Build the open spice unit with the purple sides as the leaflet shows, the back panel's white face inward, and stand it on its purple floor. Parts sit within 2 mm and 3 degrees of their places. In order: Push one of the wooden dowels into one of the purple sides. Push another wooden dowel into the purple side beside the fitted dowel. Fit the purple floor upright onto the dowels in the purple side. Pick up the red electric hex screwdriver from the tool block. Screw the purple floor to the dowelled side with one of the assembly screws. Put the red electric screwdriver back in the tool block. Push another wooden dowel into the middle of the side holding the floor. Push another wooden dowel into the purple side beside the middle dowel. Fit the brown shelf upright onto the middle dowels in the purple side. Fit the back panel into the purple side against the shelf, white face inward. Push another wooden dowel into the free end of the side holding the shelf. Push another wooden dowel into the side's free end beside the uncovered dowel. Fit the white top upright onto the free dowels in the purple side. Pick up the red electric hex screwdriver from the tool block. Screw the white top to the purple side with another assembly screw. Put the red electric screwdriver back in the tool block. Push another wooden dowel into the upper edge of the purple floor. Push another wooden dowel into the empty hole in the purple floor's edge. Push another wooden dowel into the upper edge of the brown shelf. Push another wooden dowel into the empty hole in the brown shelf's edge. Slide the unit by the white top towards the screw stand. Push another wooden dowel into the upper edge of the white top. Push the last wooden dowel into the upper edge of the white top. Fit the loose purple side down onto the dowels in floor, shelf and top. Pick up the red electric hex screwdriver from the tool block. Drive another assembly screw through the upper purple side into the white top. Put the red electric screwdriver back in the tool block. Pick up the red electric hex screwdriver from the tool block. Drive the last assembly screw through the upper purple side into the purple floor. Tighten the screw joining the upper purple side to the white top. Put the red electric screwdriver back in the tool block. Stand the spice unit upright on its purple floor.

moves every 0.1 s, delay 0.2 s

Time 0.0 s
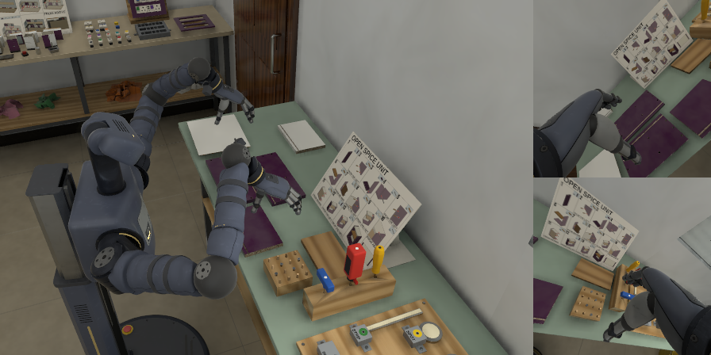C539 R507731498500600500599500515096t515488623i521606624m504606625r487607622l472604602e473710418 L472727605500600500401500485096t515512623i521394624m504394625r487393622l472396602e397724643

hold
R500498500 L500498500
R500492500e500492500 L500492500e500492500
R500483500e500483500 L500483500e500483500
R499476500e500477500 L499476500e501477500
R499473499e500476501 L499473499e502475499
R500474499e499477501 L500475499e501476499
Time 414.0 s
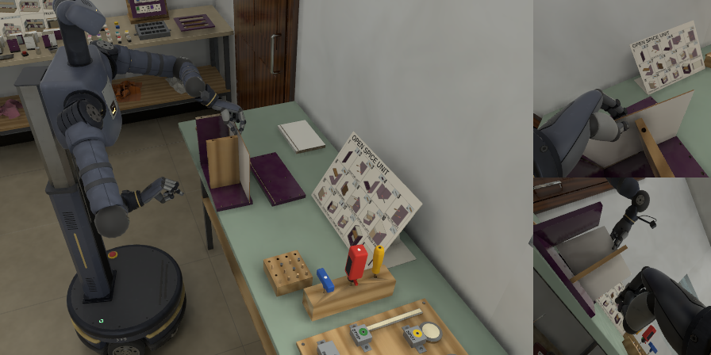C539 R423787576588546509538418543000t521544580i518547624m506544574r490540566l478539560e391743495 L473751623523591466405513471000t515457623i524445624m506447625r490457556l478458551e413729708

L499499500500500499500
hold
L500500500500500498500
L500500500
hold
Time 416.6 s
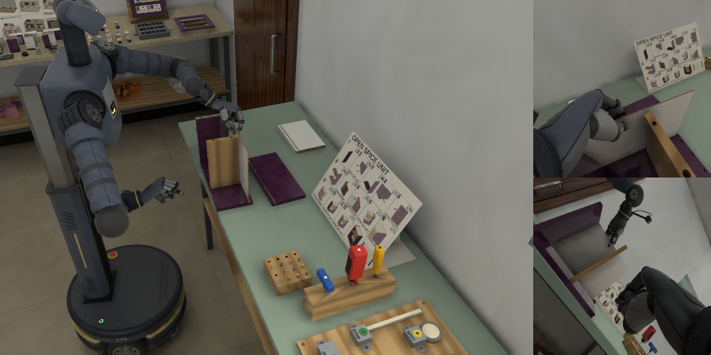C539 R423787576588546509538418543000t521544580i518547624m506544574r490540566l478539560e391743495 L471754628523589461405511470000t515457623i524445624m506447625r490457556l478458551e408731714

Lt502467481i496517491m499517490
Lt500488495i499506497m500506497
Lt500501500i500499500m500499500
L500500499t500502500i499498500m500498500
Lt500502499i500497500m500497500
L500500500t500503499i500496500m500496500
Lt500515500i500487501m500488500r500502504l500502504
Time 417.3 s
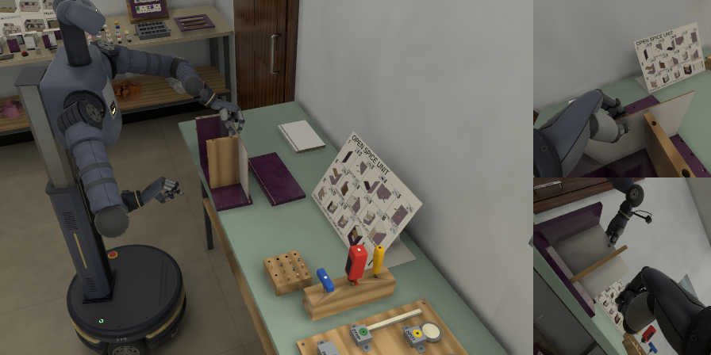C539 R423787576588546509538418544000t521544580i518547624m506544574r490540566l478539560e391743495 L471753628523589461405511470002t515460624i524443624m506444625r490457556l478458551e408731713

Lt500517501i500485501m500486500l500501503
Li499489501r500502507l501502506
Li499497500r500500504l501501503
Lr500500503l500500503
Li500501500r500500503l500500502
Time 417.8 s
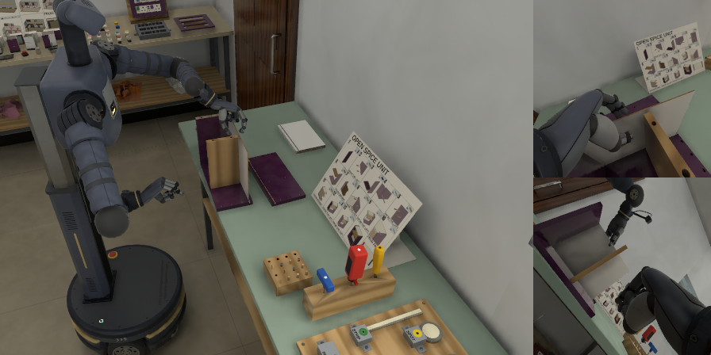C539 R423787576588546509538418544000t521544580i518547624m506544574r490540566l478539560e391743495 L471753628523589461405511470033t515477624i524428625m506430625r490459561l478460555e408731713

L500499501r500500503
L498491504r500500504
L495482508r500501504l501500501e500488508
L494477510r500501502
L494477510r500501500l500500501
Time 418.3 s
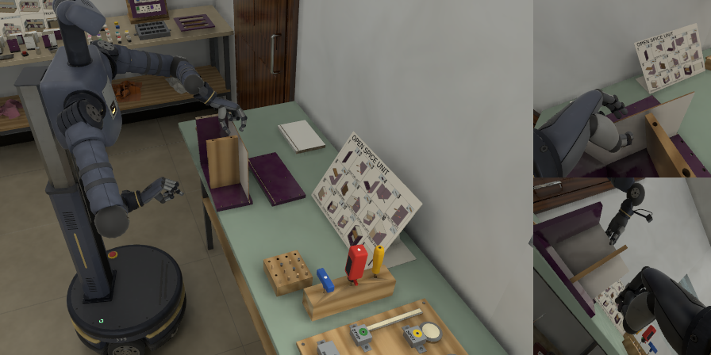C539 R423787576588546509538418543000t521544580i518547624m506544574r490540566l478539560e391743495 L470751629523589461405511470034t515478624i524429625m506429625r490459566l478460558e408731714

L496486506r500500499
L499495502501500500500
hold
hold
hold
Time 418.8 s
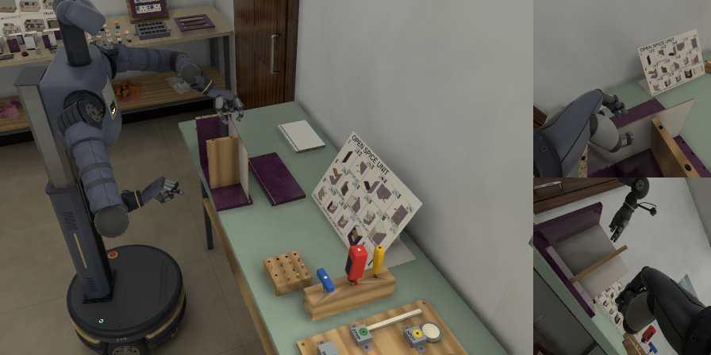C539 R423787576588546509538418544000t521544580i518547624m506544574r490540566l478539560e391743495 L468743633523590462405512470034t515478624i524429625m506429625r490460567l478460559e408726717

hold
Rt500500502i499504501
Rt499499517i498513503
Rt497482538i497535504
Rt493454541i496552500l501500500
Rt496450526i499544498
Rt498463507
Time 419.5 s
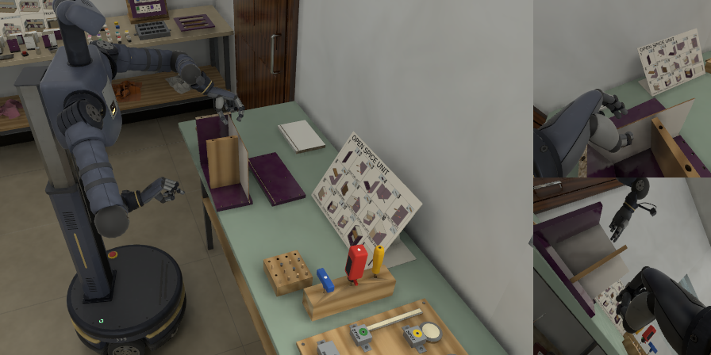C539 R423787576588546509538418543000t520544590i517552626m506544574r490540566l478539560e391743495 L468743632523590462405511470034t515478624i524429625m506429625r490460566l478460559e408726717

Rt500482498i501513497
Rt500492498i501509497
Ri500507498
hold
hold
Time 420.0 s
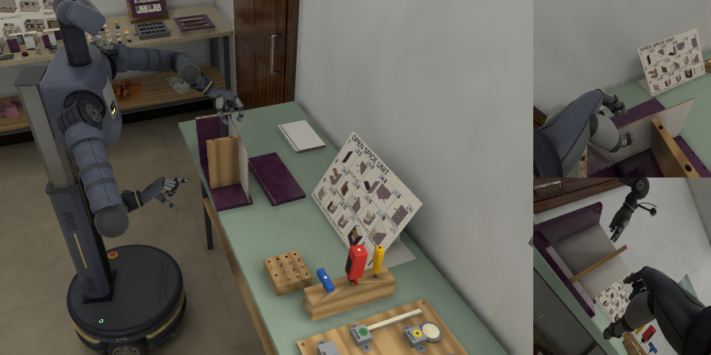C539 R423787576588546509538418543067t515490624i515601625m506544574r490540566l478539560e391743495 L468743632523590462405511470034t515478624i524429625m506429625r490460566l478460559e408726717

hold
hold
hold
R513496487502502505500t500504501i500498500
R526492475504504510500t500516502i500490502
R532490469505505512500t500517501i500488501
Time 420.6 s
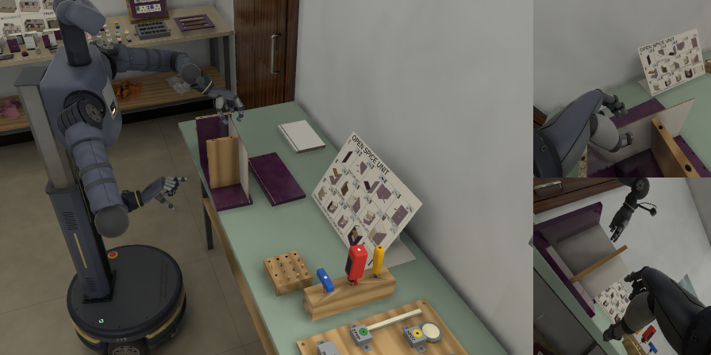C539 R424787576588547509539419543071t515488623i515605624m506544574r490540566l478539560e391743495 L468743632523590462405511470034t515478624i524429625m506429625r490460566l478460559e408726717

R532490469506505513500t500514501i500485501
R532490470505505513500t500511500i500488500
R531490470505505512500t500514500i500488500
R531490470505505512500t500513500i500489500
R531490470505505512500t500511500i500488500
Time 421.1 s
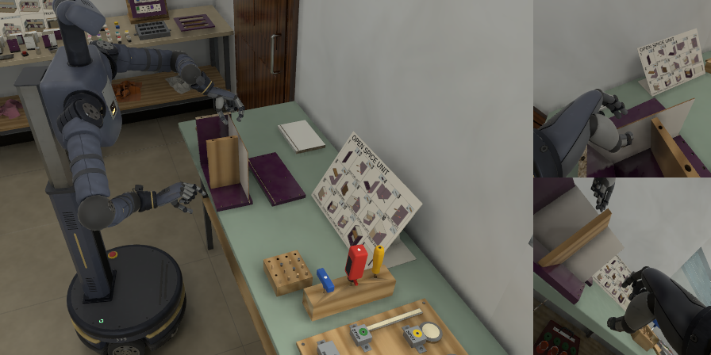C539 R439783561577563507558426533043t515507625i515588626m506544574r490540566l478539560e387724484 L468743632523590462405512470034t515478624i524429625m506429625r490460566l478460559e408726717

R532490469505505512500t500509500i500488500
R532491469505504512500t500509500i500488500
R532491470505504512500t500503500i500494500
R531491470505505512500t501513497i502486497m500500499r500500499l500500499
R531491469505505512500t500503500i500496500m501500500r499500500l501500500
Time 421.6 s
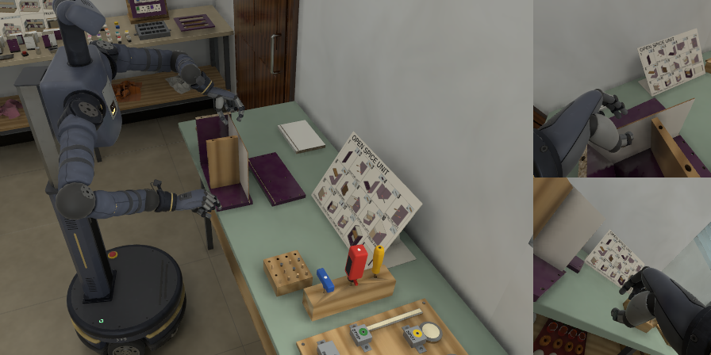C539 R458778544559580508578440519015t515525625i515568626m506544574r490540566l478539560e379709478 L468743632523590462405512470034t515478624i524429625m506429625r490460566l478460559e408726717

R532491469505505513500t501513496i501487496m500500499r500500499l500500499
R532493469505505513500t503527489i504474488m500500497r500501498l500500498
R532496470505505512500t500503499i500497499m499500500r500501500l501500500
R531500471505505512500t500509497i501492497m500500499r500501499l501500499
R530502472505504512500t499489503i498512504m500500502r500500502l500500501
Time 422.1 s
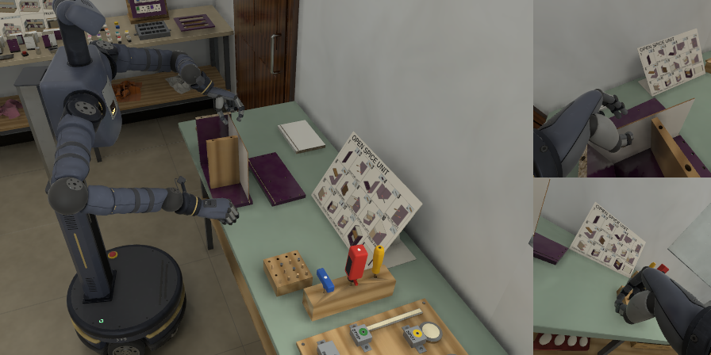C539 R474774527540591511591459507000t517541621i517551621m506544572r490540564l478539558e376703477 L468743632523590462405512470034t515478624i524429625m506429625r490460566l478460559e408726717

R528505473505504511500e520500505 Le500500500
R527507474504504511500l500500501
R527508474504504511500
R527511474504504511500 L500500500
R527512474504504510500
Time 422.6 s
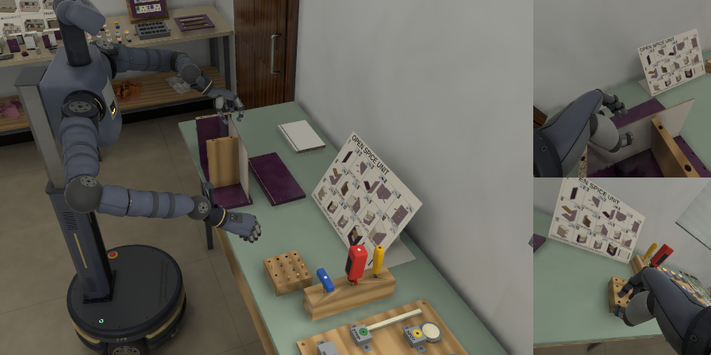C539 R490777513521596517598479497007t515531624i515562625m506544574r490540566l479539559e385704479 L468743632523590462405512470034t515478624i524429625m506429625r490460566l478460559e408726717

R527513474504504510500e530512515
R524516476504504509500
R516519483503503507500
R510517490501502504500
R504510496
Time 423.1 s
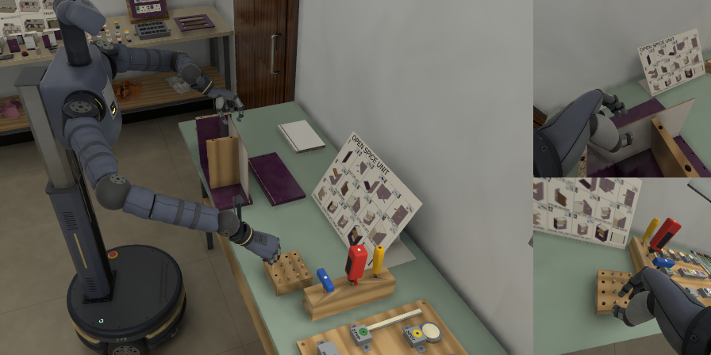C539 R503785500505597524599498489008t516530624i515563625m506544574r490540566l479539559e401708487 L468743632523590462405512470034t515478624i524429625m506429625r490460566l478460559e408726717

hold
hold
R500500500
hold
hold
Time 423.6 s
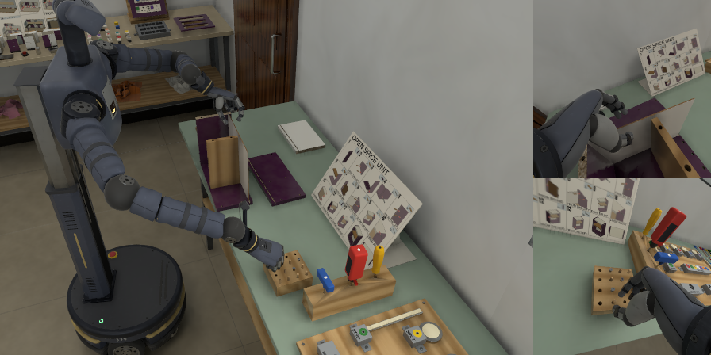C539 R505788498503597524599500488008t516530624i515563625m506544574r490540566l479539559e405712490 L468743632523590462405512470034t515478624i524429625m506429625r490460566l478460559e408726717

hold
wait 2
R502505502
R505511504501499500500
R504514503
R501513501500500500500
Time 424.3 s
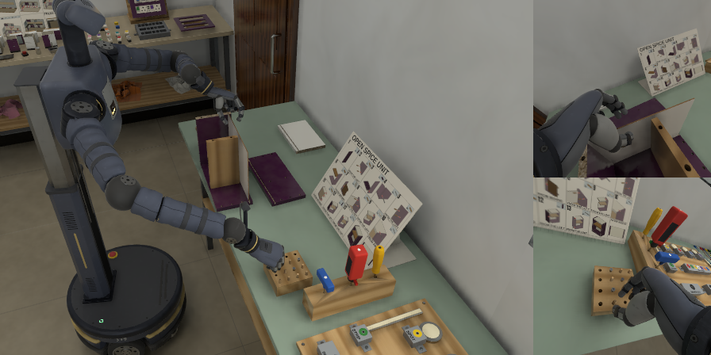C539 R505790499503597524599500488008t516530624i515563625m506544574r490540566l479539559e406712490 L468743632523590462405512470034t515478624i524429625m506429625r490460566l478460559e408726717

R500508500
hold
hold
hold
Rt499504500i500496500
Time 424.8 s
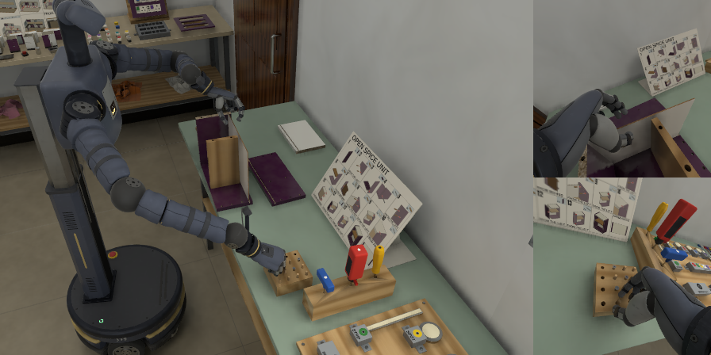C539 R506794499503597524599500489008t516530624i515563625m506544574r490540566l479539559e408716493 L468743632523590462405512470034t515478624i524429625m506429625r490460566l478460559e408726717

hold
Ri500496500
Rt500503500i500495500
Rt500503500
Rt500503500i500495500
Rt500504500i501495500
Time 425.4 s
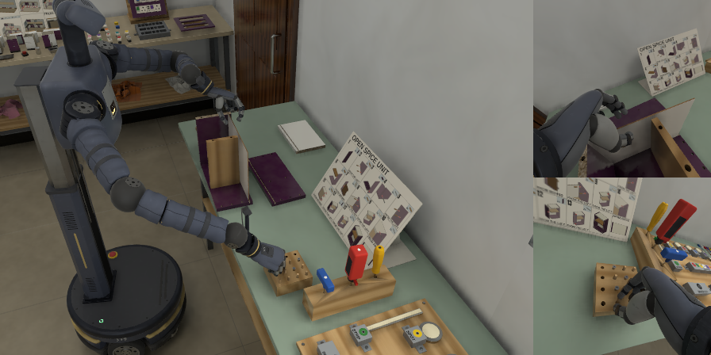C539 R506794499503597524599500489003t515533624i516559625m506544574r490540566l479539559e408716493 L468743632523590462405511470034t515478624i524429625m506429625r490460566l478460559e408726717

Rt501500500i500498499r500500499
R500496500i500499499m500500499l500500499
R500491500
R500482501t500501500r500500499
R499472502t499502500m500500499
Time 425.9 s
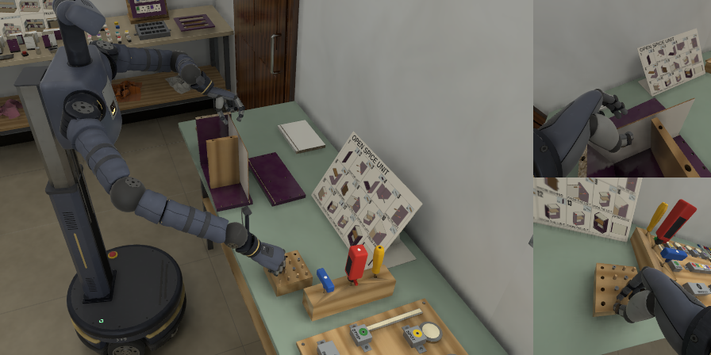C539 R506794499503597524599500489000t515534625i516555626m506544574r490541566l479539559e408715492 L468743632523590462405511470034t515478624i524429625m506429625r490460566l478460559e408726717

R496473512
R490484528i500498500
R486495543t500502499e494487494
R485502548e497489497
R485504550
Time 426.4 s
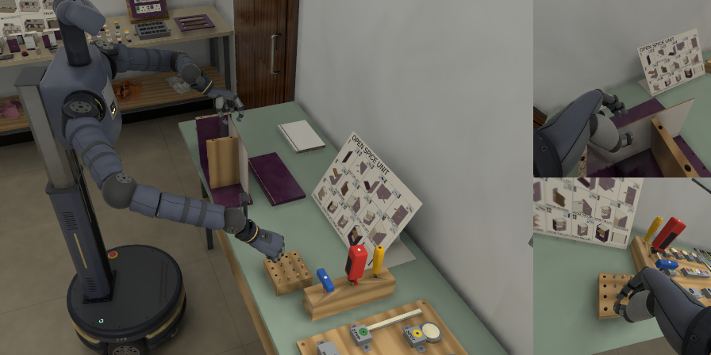C539 R504783505503597524599500489000t515535625i516556626m506544573r490540565l479539558e404709489 L468743632523590462405512470034t515478624i524429625m506429625r490460566l478460559e408726717

R484505550
R484505550
R485505549
R485505549
R485505549
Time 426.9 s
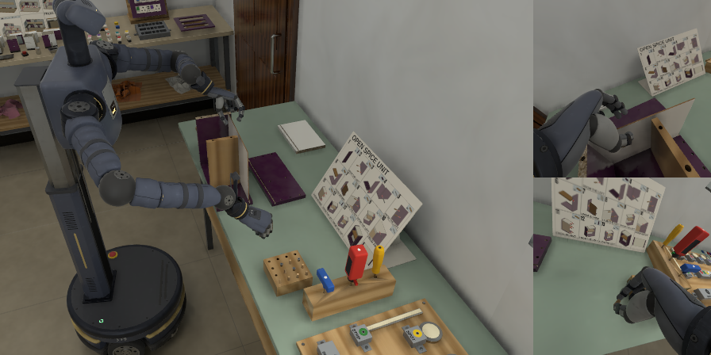C539 R496785531503597524599500489000t515535624i516555626m506544572r490540565l479539558e404707488 L468743632523590462405511470034t515478624i524429625m506429625r490460566l478460559e408726717

R485505549e515505511
R484505549
R485504549
R484505550
R484505550
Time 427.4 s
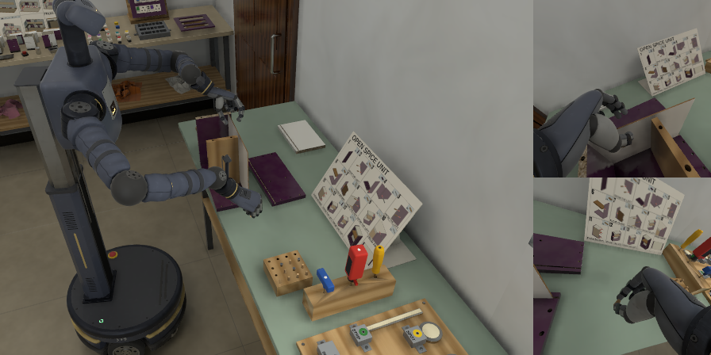C539 R487787558503597524599500489000t515535624i516555626m506544572r490540565l479539558e410710493 L468743632523590462405511470034t515478624i524429625m506429625r490460566l478460559e408726717

R484505549e521511523
R487509540
R493516526
R496518512
hold
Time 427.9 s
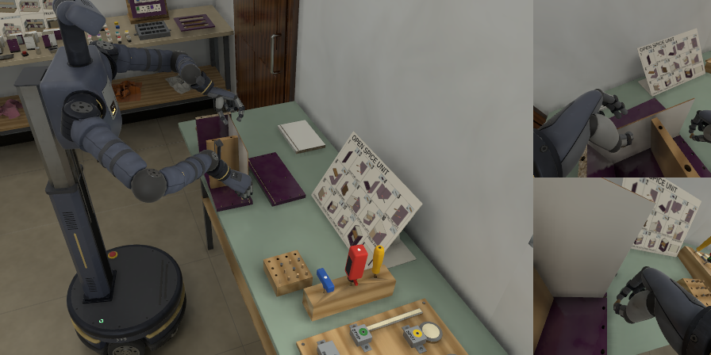C539 R479790583503597524599500489000t515535624i516555626m506544572r490540565l479539558e420717504 L468743632523590462405512470034t515478624i524429625m506429625r490460566l478460559e408726717

R499502500
hold
hold
hold
hold
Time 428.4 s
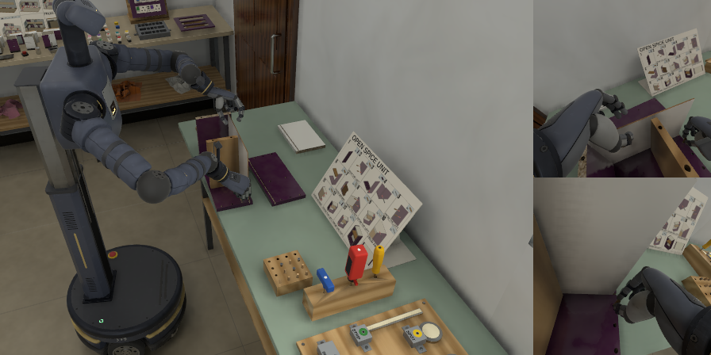C539 R478795586503597524599500489000t515535624i516555626m506544572r490540565l479539558e421721507 L468743632523590462405512470034t515478624i524429625m506429625r490460566l478460559e408726717

hold
hold
hold
R501504499
R502508499
R501510499
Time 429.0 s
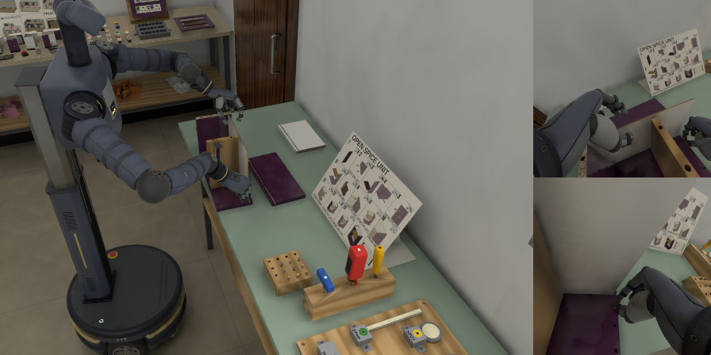C539 R478795586503597524599500489000t515535624i516555626m506544572r490540565l479539558e421721507 L468743632523590462405511470034t515478624i524429625m506429625r490460566l478460559e408726717

R501508500
R500504500
R500500500t501501500
R500494500
R500489500
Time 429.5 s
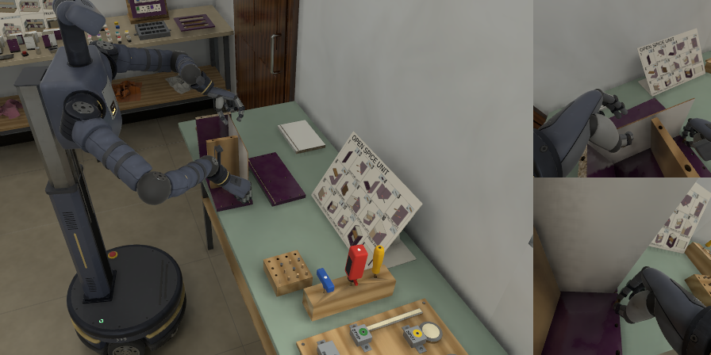C539 R478799586503597524599500489000t515535624i516555626m506544572r490540565l479539558e421722508 L468743632523590462405512470034t515478624i524429625m506429625r490460566l478460559e408726717

R500490500
Rt500502499i500498499
Rt500502500
Rt499503500i500497500m500500502r500500501l500500501
Rt499503500
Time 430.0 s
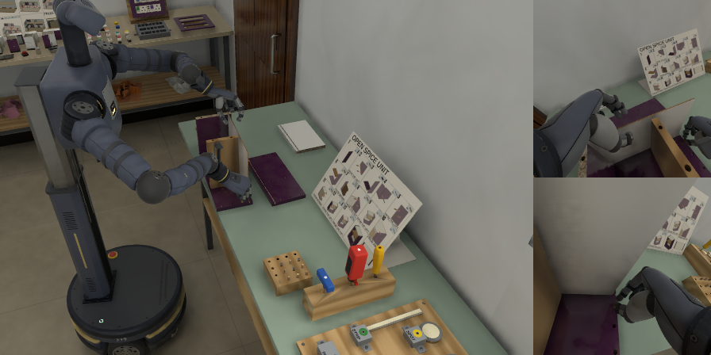C539 R478796586503597524599500489000t515536624i516553625m506544572r490540565l479539558e421721507 L468743632523590462405512470034t515478624i524429625m506429625r490460566l478460559e408726717

Rt500504500
Rt500497500i499505500
Rt500491500i498515499
Rt500489500
Rt500494500i499509499
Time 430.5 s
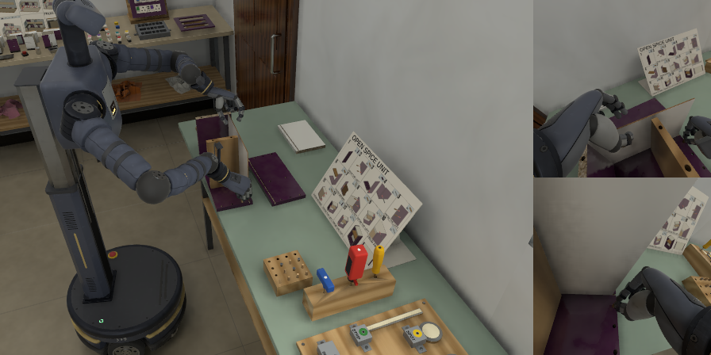C539 R478796586503597524599500489000t515537624i516552626m506544574r490540566l478539559e421721507 L468743632523590462405511470034t515478624i524429625m506429625r490460566l478460559e408726717

Ri500503500
Rt500501500i500499500
R498499501i500499500
R493497501
R489496501
R488500501e499497498
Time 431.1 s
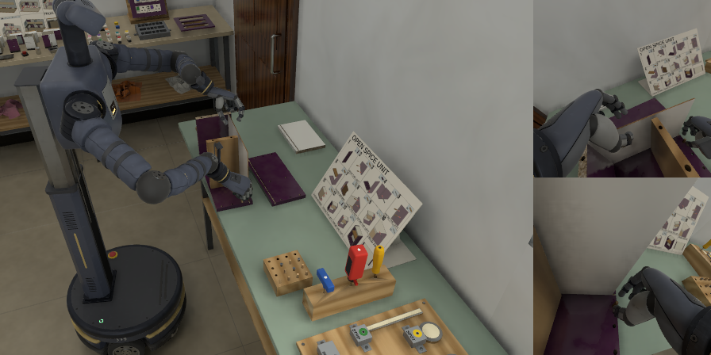C539 R478796586503597524599500489009t515530624i515563625m506544574r490540566l478539559e421721507 L468743632523590462405511470034t515478624i524429625m506429625r490460566l478460559e408726717

R491506501
R494510500499500501500
R495514499499500502500
R493517498499499503500
R490518496498499504500i500498500
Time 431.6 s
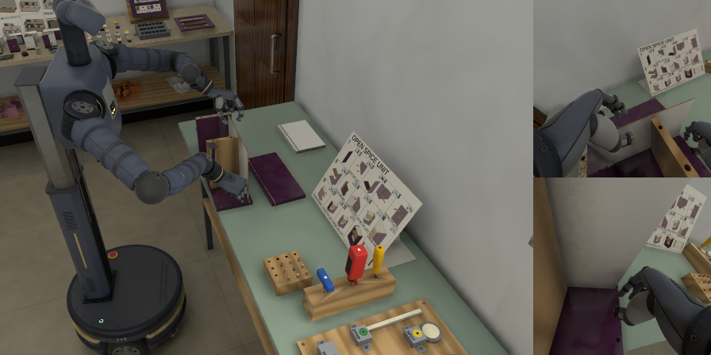C539 R474796586503597524599500489009t515530624i515565626m506544574r490540566l478539559e421721506 L468743632523590462405512470034t515478624i524429625m506429625r490460566l478460559e408726717

R491517496i500497500
Ri499495499
Ri499493499
Ri499492499
Ri499491499
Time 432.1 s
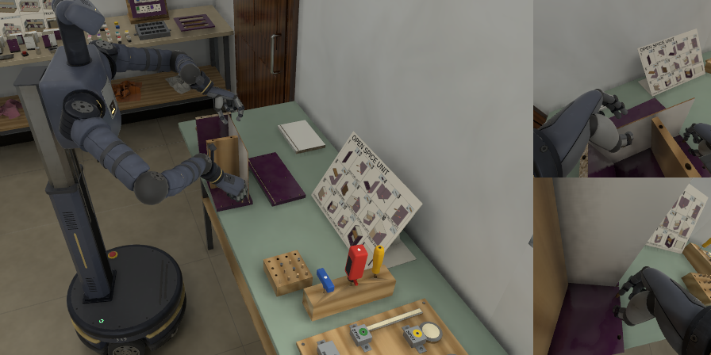C539 R473797586503597523599499490011t515530624i516568626m506544574r490540566l478539559e420722506 L468743633523590462405512470034t515478624i524429625m506429625r490460566l478460559e408726717

hold
R493514497i500490498
R498500498500501503500
R504485498501501501500i500490498
R515478487500502500500
R520481470498502501500i499503500e494480487
R524488460497502501500i499506501
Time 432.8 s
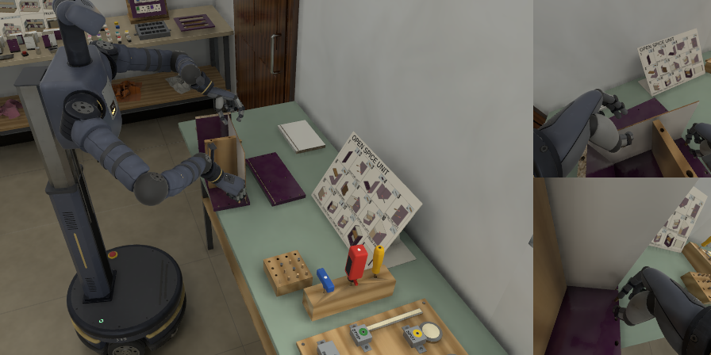C539 R472797585503597523599500489006t515530624i516559625m506544574r490540566l478539559e420721505 L468744632523590462405511470034t515478624i524429625m506429625r490460566l478460559e408726717

R526493456496503501500i499506501
R525496454496503501500 L500500500
R525496454496503501500
R526496455496503501500e495488493
R525496454496503501500 L500500500
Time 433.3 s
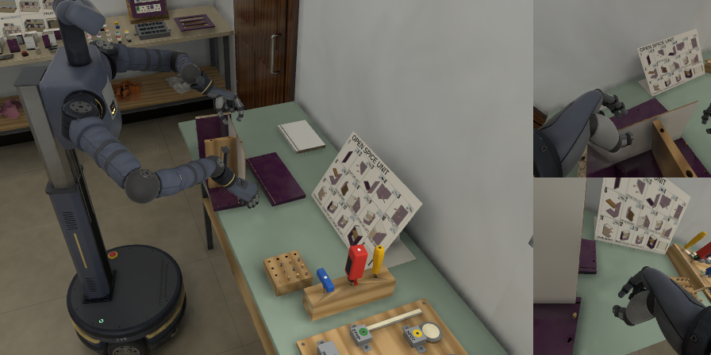C539 R486789565502598518599500484008t515530624i515562625m506544574r490540566l478539559e416713498 L468743632523590462405512470034t515478624i524429625m506429625r490460566l478460559e408726717

R525495454496503500500
R525496455496503500500
R526496454496503501500
R526496455496503501500
R525495455496503500500e505496504
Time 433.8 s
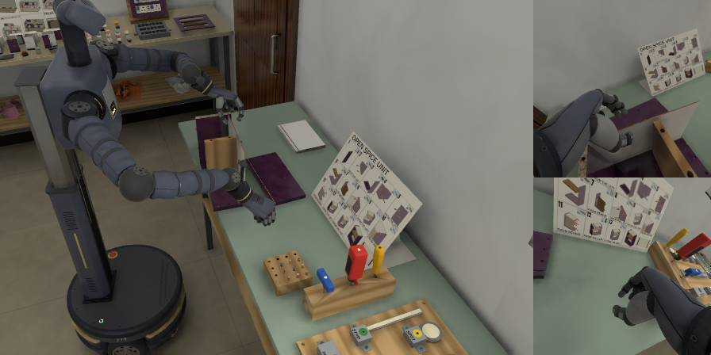C539 R500787540502599511598500479008t515530624i515562625m506544574r490540566l478539559e414709496 L468743633523590462405511470034t515478624i524429625m506429625r490460566l478460559e408726717

R525495456496503500500e508495507
R526495455496503501500
R524498457496503501500
R518506468496502500500
R511513480
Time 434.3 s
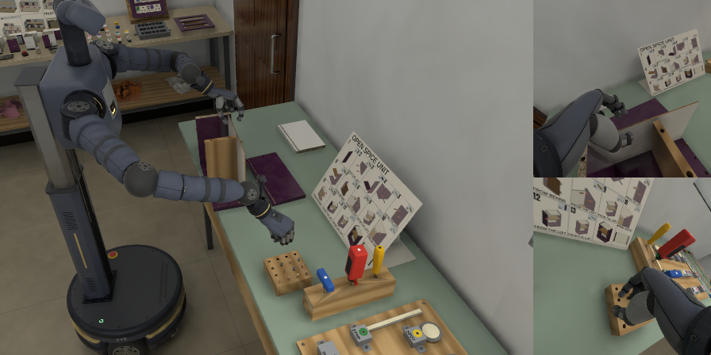C539 R514784515500600504596501474008t515530624i515562625m506544574r490540566l478539559e418708499 L468743632523590462405512470034t515478624i524429625m506429625r490460566l478460559e408726717

R505511490
L499500500
R500500500
hold
hold
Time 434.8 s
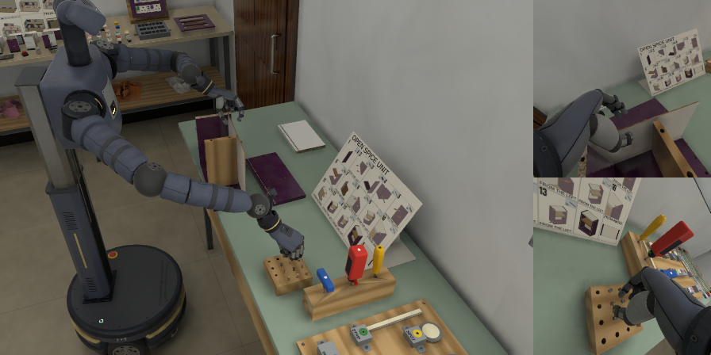C539 R520788505500600500596500472008t515530624i515562625m506544574r490540566l478539559e421712504 L468743632523590462405511470034t515478624i524429625m506429625r490460566l478460559e408726717

hold
hold
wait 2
R501506500499501500500
R501512499
R501514499
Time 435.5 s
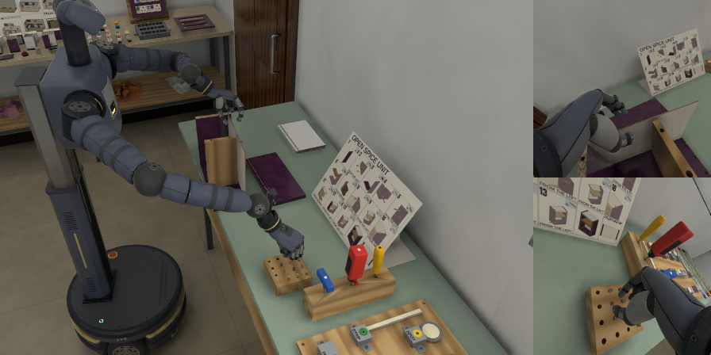C539 R520788505500600500596500472008t515530624i515562625m506544574r490540566l478539559e421712504 L468743632523590462405511470034t515478624i524429625m506429625r490460566l478460559e408726717

R500512499
R500507500
hold
hold
Rt500504500i500497500
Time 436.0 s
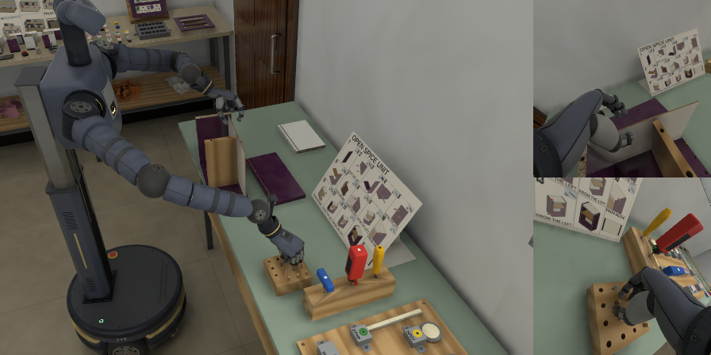C539 R520794505500600500596500471008t515530624i515562625m506544574r490540566l478539559e423715506 L468743632523590462405511470034t515478624i524429625m506429625r490460566l478460559e408726717

Rt500505500i500496500
Rt500505500
Rt500505500i500496500
Rt500504500i500496500
Rt500504500i500496500
Rt500501499i500499499
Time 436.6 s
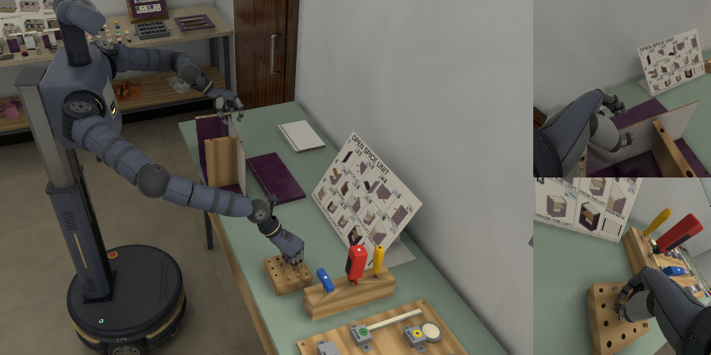C539 R520794505500600500596500471000t515536624i516558625m506544574r490540566l478539559e423715507 L468743632523590462405511470034t515478624i524429625m506429625r490460566l478460559e408726717

Ri500499499m500500499r500500499l501500499
R500499500
R500493500m500500498
R500485500
R499475501
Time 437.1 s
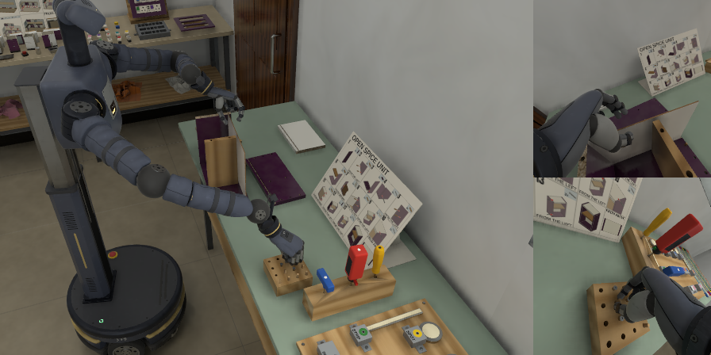C539 R520794505500600499596500471000t515536624i516557625m506544574r490540565l479539559e423715506 L468743632523590462405511470034t515478624i524429625m506429625r490460566l478460559e408726717

R495470505500499500500
R484479519500497500500e488482483
R473493533500495501500
R468501541500493501500
R467504543501493500500
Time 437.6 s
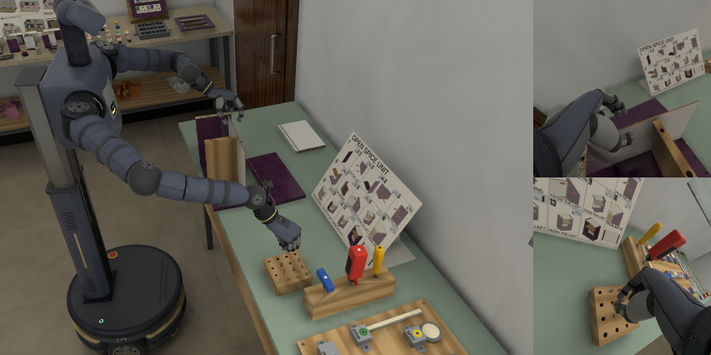C539 R516783510500600499597499474000t515536624i516557625m506544573r490540565l479539558e419708501 L468743632523590462405511470034t515478624i524429625m506429625r490460566l478460559e408726717

R466506543501493500500
R466506542500493501500t501501500
R466505543500493501500e495499496
R467505543500492501500e496499497
R467505543501492500500e499503500
